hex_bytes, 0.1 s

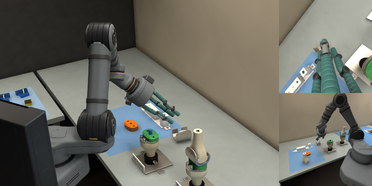R 79 938 1569, 72 69 5, 21 -15 -97, 30. Base. Camera 1081, -3 47 88, 100 5 0

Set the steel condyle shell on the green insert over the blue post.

7AA7D18BF88F798832C37800800800
